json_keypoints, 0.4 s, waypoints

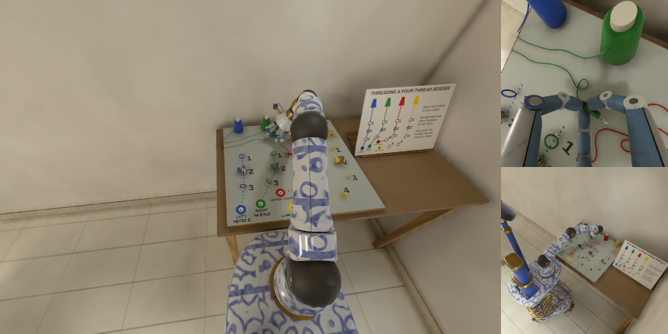R 691 -44 813, 16 47 -87, 8 -88 -46, 9, tips 0 -12 131, 12 6 132, -11 6 133. Base. Head -7 51. Camera 15 142 1431, 62 -7 -78, -11 -99 0
{"arm": {"points": [671.5, -99.9, 917.5, 689.7, -30.9, 819.9, 692.0, -56.9, 806.4], "thumb": [0.0, -12.2, 131.3], "index": [11.6, 6.4, 132.1], "middle": [-11.4, 5.8, 132.6]}, "base": [0.0, 0.0, 0.000], "head": [-0.115, 0.897]}

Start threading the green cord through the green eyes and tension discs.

{"arm": {"points": [668.2, -94.9, 930.6, 685.2, -33.8, 827.9, 694.5, -56.8, 819.2], "thumb": [0.0, -12.1, 131.3], "index": [8.9, 5.8, 130.8], "middle": [-8.9, 5.7, 130.9]}, "base": [0.1, -0.1, 0.000]}
